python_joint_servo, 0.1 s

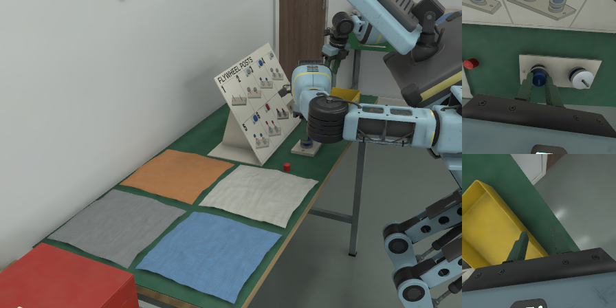R joints 124 105 -76 119 84 -95 58, 357 -573 97, 17 -18 -97, -71 -70 1, 45. L joints 126 2 -86 90 -88 94 -120, 454 -75 54, 1 0 -100, -49 -87 0, 25. Torso joints 290. Base. Camera 498 1353 721, 13 -88 -46, -99 -12 -4
right.servo_j([2.163, 1.836, -1.326, 2.073, 1.469, -1.656, 1.012])
right.gripper.move(0.045)
left.servo_j([2.205, 0.027, -1.498, 1.575, -1.545, 1.641, -2.100])
left.gripper.move(0.025)
torso.move(0.290)
base.move(0.000, 0.000, 0.000)

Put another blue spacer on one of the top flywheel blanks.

left.gripper.move(0.044)
